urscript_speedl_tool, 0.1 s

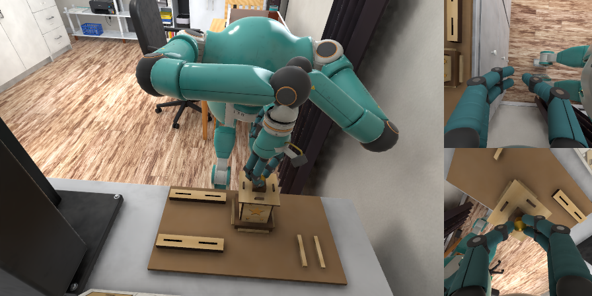R 116 417 359, -3 100 0, -79 -3 -61, 12, tips 0 -14 145, 12 14 146, -12 16 147. L 131 470 594, -38 93 -2, 4 3 100, 12, tips 0 15 146, 12 -14 147, -12 -14 147. Camera 600, 3 68 74, 100 -4 0

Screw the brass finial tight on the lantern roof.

speedl(in_tool([0.005, -0.001, 0.008, -0.01, -0.01, 2.06]), a=5) # right
rq_move(255) # right
set_thumb([0.000, 0.000, 0.000]) # right
set_index([0.000, 0.000, 0.000]) # right
set_middle([0.000, 0.000, 0.000]) # right
speedl(in_tool([0.000, 0.000, 0.000, 0.00, 0.00, 0.00]), a=5) # left
rq_move(230) # left
set_thumb([0.000, 0.000, 0.000]) # left
set_index([0.000, 0.000, 0.000]) # left
set_middle([0.000, 0.000, 0.000]) # left
